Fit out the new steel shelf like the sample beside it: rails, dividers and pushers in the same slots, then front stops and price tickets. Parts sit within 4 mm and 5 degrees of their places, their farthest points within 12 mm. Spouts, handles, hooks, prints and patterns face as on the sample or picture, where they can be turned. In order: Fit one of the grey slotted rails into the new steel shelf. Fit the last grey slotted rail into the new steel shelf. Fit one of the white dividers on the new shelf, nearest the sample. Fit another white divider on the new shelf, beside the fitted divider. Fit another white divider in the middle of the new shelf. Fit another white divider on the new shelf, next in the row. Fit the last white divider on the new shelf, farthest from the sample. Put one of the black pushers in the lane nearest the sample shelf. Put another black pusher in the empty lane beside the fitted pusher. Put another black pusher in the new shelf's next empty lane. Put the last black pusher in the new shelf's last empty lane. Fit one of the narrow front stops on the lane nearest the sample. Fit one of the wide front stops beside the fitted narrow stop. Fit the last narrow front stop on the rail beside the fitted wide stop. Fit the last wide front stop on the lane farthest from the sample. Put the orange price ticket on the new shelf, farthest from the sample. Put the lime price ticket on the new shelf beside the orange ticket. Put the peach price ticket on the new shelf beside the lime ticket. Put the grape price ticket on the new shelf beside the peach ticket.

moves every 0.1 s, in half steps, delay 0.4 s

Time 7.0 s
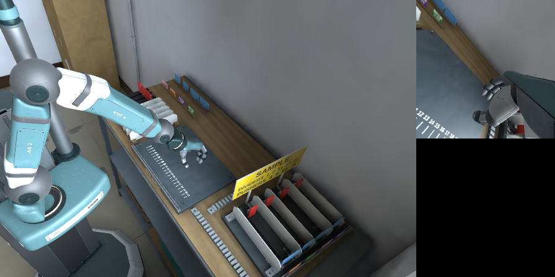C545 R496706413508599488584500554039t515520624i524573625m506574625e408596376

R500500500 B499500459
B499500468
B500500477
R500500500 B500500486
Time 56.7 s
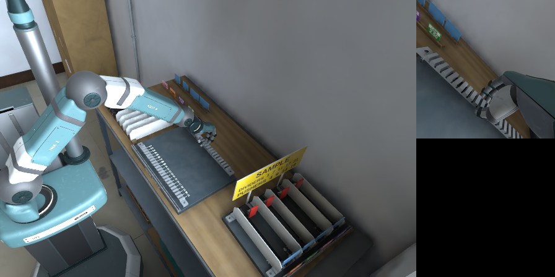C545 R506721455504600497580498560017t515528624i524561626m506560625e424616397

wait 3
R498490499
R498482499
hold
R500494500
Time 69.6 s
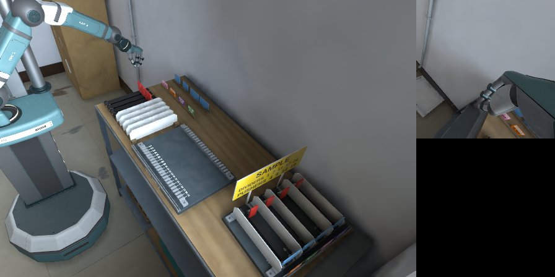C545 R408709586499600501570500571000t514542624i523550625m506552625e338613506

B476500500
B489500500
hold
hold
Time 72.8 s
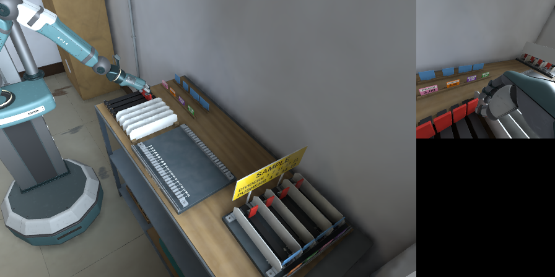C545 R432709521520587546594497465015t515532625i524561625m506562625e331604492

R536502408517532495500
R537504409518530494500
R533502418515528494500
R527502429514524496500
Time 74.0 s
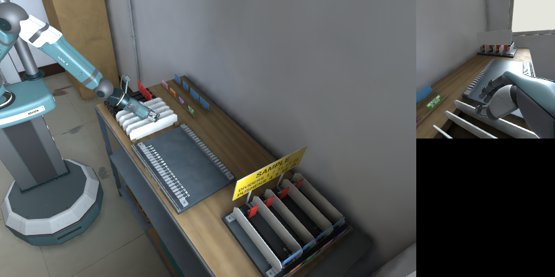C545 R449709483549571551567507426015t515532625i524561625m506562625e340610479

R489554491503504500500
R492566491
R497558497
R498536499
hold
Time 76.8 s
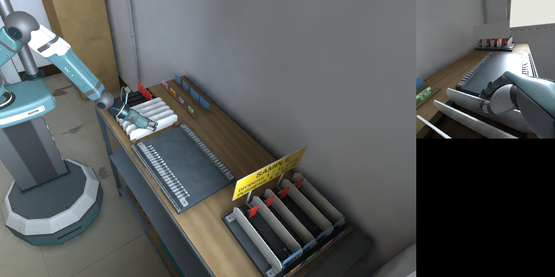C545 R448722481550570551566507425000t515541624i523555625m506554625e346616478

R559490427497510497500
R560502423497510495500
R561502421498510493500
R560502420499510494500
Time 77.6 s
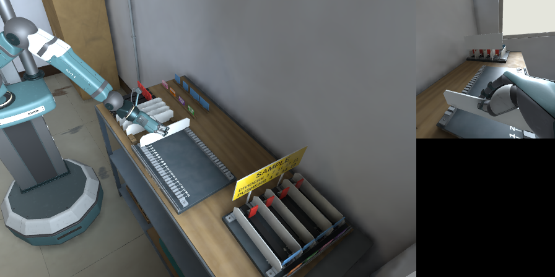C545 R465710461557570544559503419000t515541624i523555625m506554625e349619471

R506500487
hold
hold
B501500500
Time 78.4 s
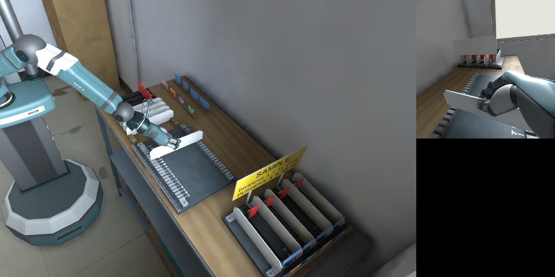C545 R477711446561568540553501415000t515541624i523555625m506554625e355629465

B556500501
Rt501513495m500493497 B562500501
B564500501
B561500501
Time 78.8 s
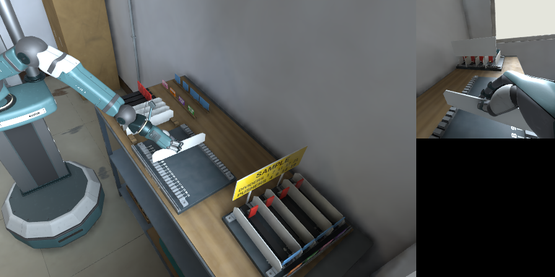C545 R481710440561568539553501415000t515541624i523555625m506554625e359629459

B555500501
B546500500
B533500500
B519500500
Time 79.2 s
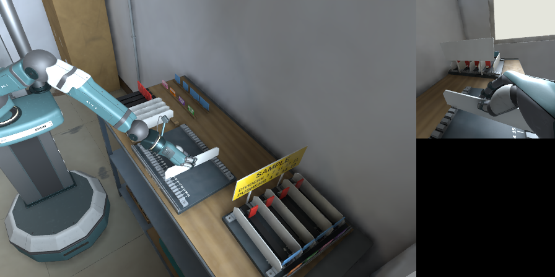C545 R496711420561568540554501416000t515541624i523555625m506554625e374629439

R497496503
hold
hold
hold
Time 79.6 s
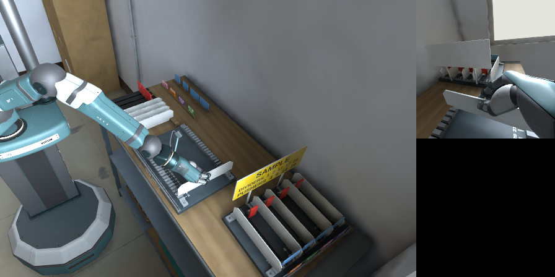C545 R508711404561568540554501416000t515541624i523555625m507554625e386629424

hold
hold
hold
hold
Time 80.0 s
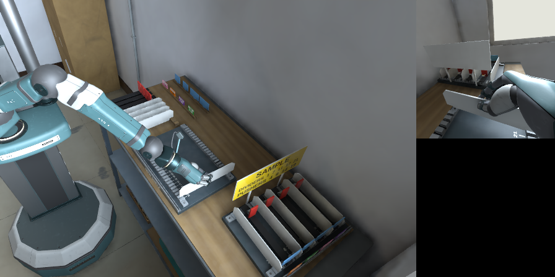C545 R509710404561568540554501416000t515541624i523555625m507554625e387629422

hold
R488508511489492494500
R478516521480488489500
R482516519485490490500
R494510508
R500510503
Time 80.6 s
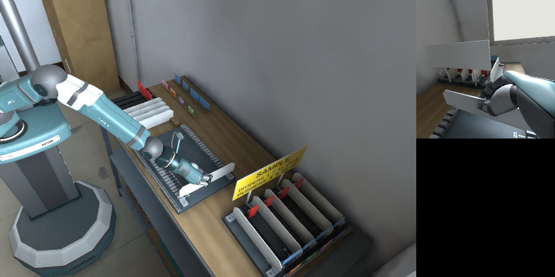C545 R509711403561568540554500416000t515541624i523555625m507554625e387629422

R502510501
R503510500501500506500
R504512498501500508500
hold
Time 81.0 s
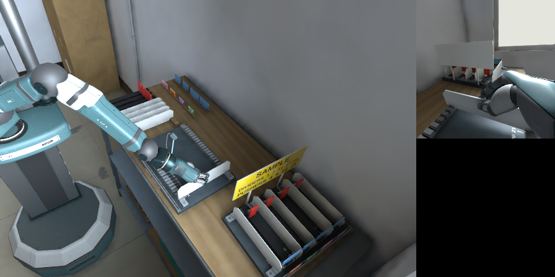C545 R506714406563569537558490419000t515541624i523555625m507554625e387628423

R501506498500500503500
hold
hold
R498506499t501516493i499492497m499491495
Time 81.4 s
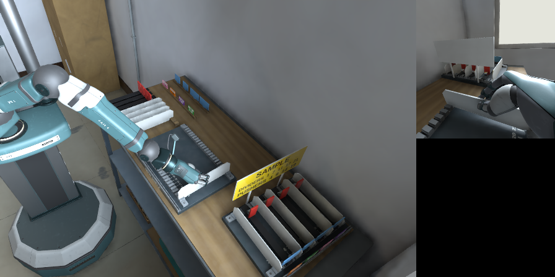C545 R506716406560571538559493420000t515541624i523554625m507554625e388630423

R500512500t502522491i498489496m499489494
R500516500t502523490m499488493
R498516499
R500518500i497488495
hold
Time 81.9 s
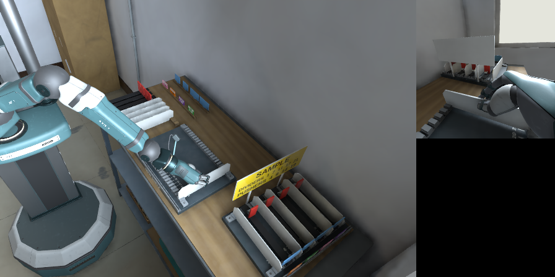C545 R506717406560571538559493420000t516541624i524554625m507554625e388631423

hold
hold
hold
R500512500t500511496i498494498m498494497
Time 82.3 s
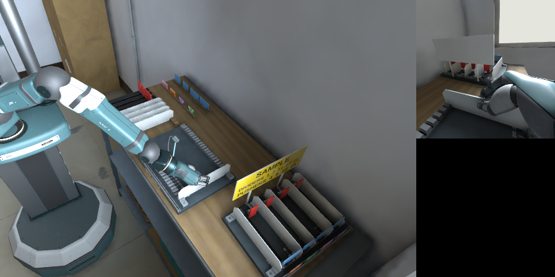C545 R506717406560570537559492420000t517542624i524554625m509554624e388631423

R500508500t499500500i500499500m500499500
R500504500t500498500i500502500m500502500
R500494500t500496500i500504500m501504500
R500464500t499493500i500507500m500507500
R497436503t499493500m499506500
R477438525503498503500t499495500i499503500m498503500
R456458552506496505500t499498500
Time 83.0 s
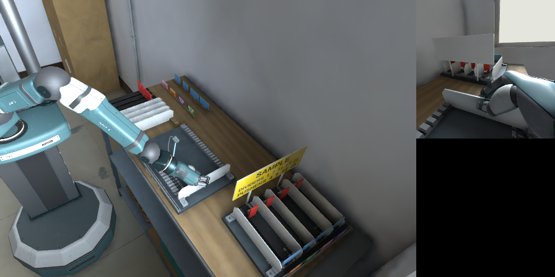C545 R506718406560571538559493420003t517539624i525557625m509556625e388631423

R442482571508494506500
R434500581508494506500m499500500
R432510584509494508500
R432512584509494508500
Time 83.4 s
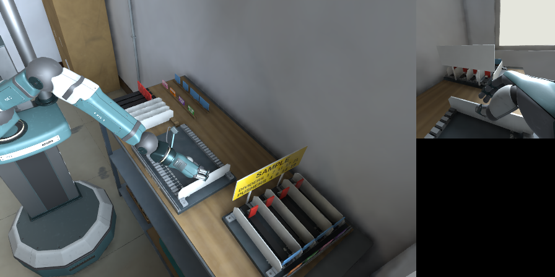C545 R502707411558571540560495420014t516533624i524562626m507562625e382621426

R440510575508494506500
R452510562506494505500
R473506537
hold
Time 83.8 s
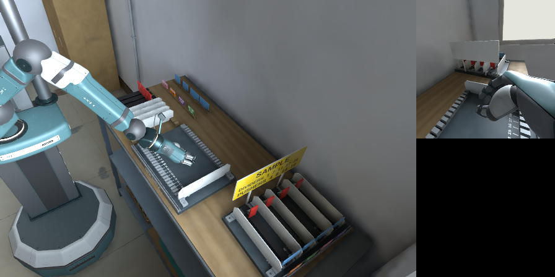C545 R490707425554571545563502422015t516532624i524562625m507562625e376615430

hold
hold
hold
hold
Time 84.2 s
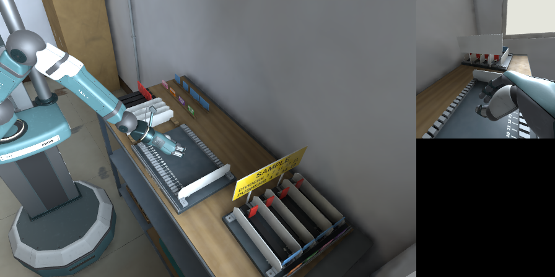C545 R481709436551570550565506424015t516532624i524562625m507562625e372610434

B499500500
B493500500
B482500500
B469500500
R497498503500500500500 B457500499
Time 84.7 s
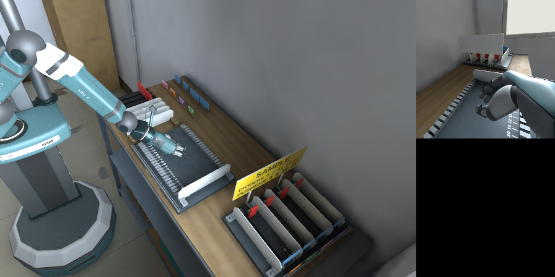C545 R481709436550571550565507424015t516532624i524562625m507562625e372610435

B447500499
R497498500 B439500499
B435500499
B434500499
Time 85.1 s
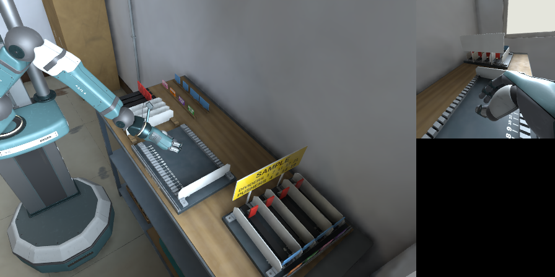C545 R476709443550571550565507424015t516532624i524562625m507562625e368610440

B435500499
B439500499
B446500499
B456500500
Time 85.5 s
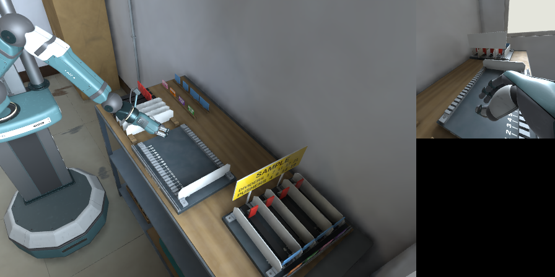C545 R461708463551571550565507424015t516532624i524562625m507562625e353610459

B467500500
B480500500
hold
hold
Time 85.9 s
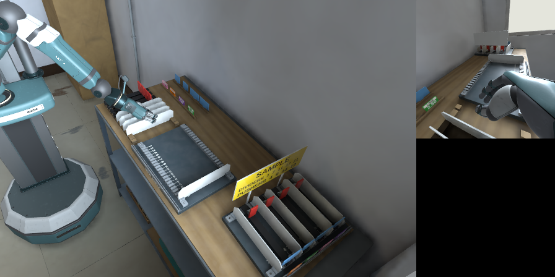C545 R445708484551571549565507424015t516532624i524562625m507562625e335610483

hold
hold
hold
hold
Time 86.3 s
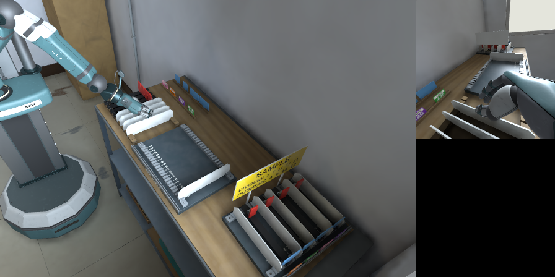C545 R442708488551571549565507424015t516532624i524562625m507562625e332610487

hold
hold
hold
hold
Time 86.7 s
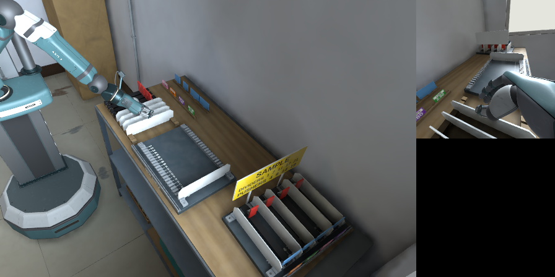C545 R442709488551571550565507424015t516532624i524562625m507562625e332610487

R501528506
R501556508
R502568507
R500558503500500500500
R499536502
hold
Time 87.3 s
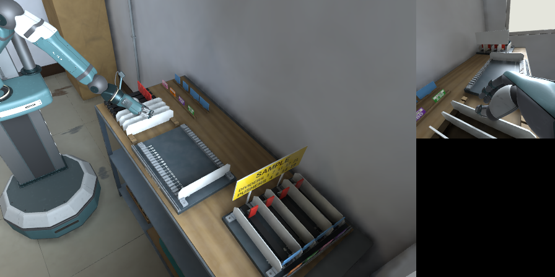C545 R442712489550570550565507424015t516532624i524562625m507562625e336613487

hold
hold
R498500499
hold
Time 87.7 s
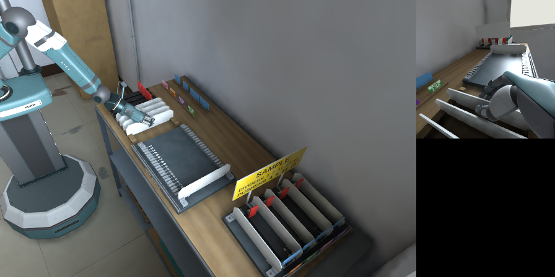C545 R442722489550570550565507424015t516532624i524562625m507562625e340617487

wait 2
Rt500504500i500495500m500496500
hold
Rt500504500i500494500m500496500
Rt499504500i500494500m500496500
Rt499504500i500494499m500496500
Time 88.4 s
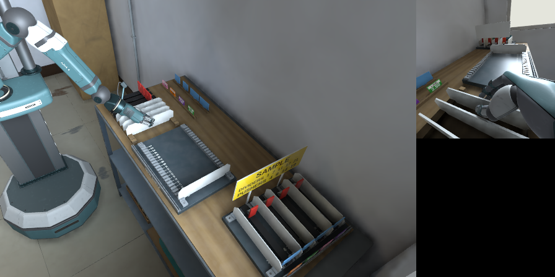C545 R442722489550570550565507424014t516532624i524562625m507561625e340617487

Rt500504500i500495499m500496500
Rt500499500i500499500m500495500
Rt500503499i499498500m500499500
Rt501510496i499496498m499498498
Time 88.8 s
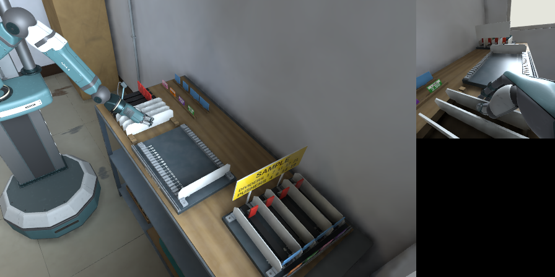C545 R442722489550570550565507424003t515538624i524555626m507556625e340617487

Rt502516494i498493497m499496497
Rt502516494i498493497m499494497
Ri498492497m500494497
hold
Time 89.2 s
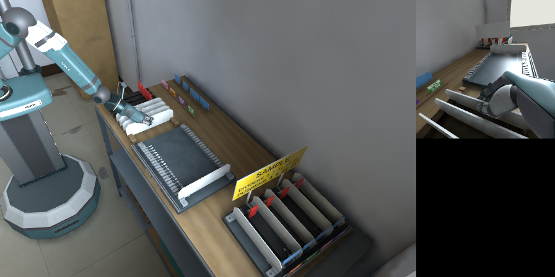C545 R442722489550570550565507424000t515538624i524552626m506554625e340617487

hold
R501466498t501514495
R508438491
R529434464498504499500
R552454436497508497500
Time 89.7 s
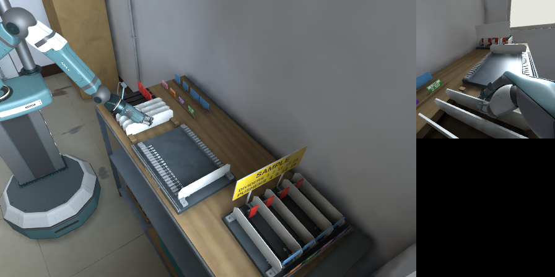C545 R442722489550570550565507424000t515540624i524553625m507553625e340617487

R568478419497510495500
R571494413497512495500
R572502409499512494500
R570502407499512494500
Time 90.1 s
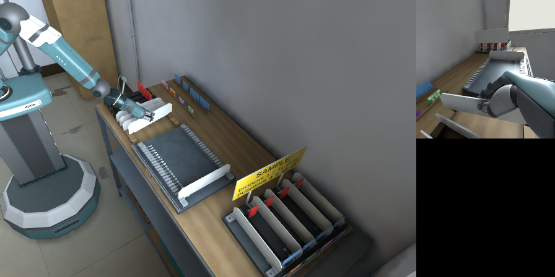C545 R446712484552571548563506423000t515540624i524552625m507554625e336613486

R562502417499510494500
R550502432499508494500
R528502459
R508500484500502497500
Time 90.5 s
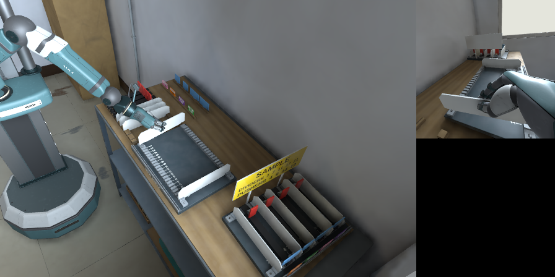C545 R461710467558570543557503418000t515540624i524552625m507554625e342621480

hold
hold
hold
hold
